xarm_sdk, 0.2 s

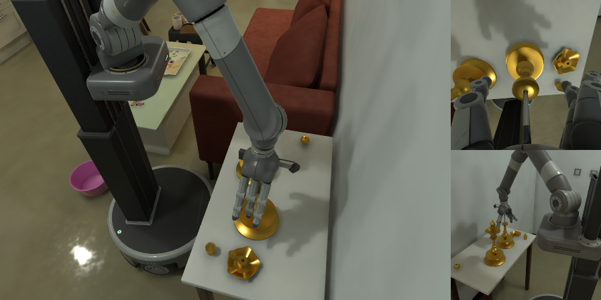R 500 -307 909, -1 -2 -100, -32 -95 2, 146, tips 0 -84 178, 30 116 164, 0 85 180, -30 116 164. Base. Camera 467 -830 1672, -8 66 -74, 100 8 -4
arm.set_servo_cartesian([499.7, -306.8, 909.3, 178.9, 0.1, -18.5])
arm.set_gripper_position(813)
arm.move_thumb(0.0, -83.7, 178.3)
arm.move_index(30.3, 116.2, 164.3)
arm.move_middle(0.0, 85.2, 179.5)
arm.move_ring(-30.3, 116.2, 164.2)
base.move(0.0, 0.0, 0.0)

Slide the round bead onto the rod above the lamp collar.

arm.set_servo_cartesian([499.8, -306.8, 909.4, 178.9, 0.2, -18.5])
arm.set_gripper_position(850)
arm.move_thumb(0.0, -91.4, 176.8)
arm.move_index(30.3, 124.8, 156.6)
arm.move_middle(0.0, 90.8, 177.9)
arm.move_ring(-30.3, 124.8, 156.6)
base.move(0.1, 0.0, 0.0)
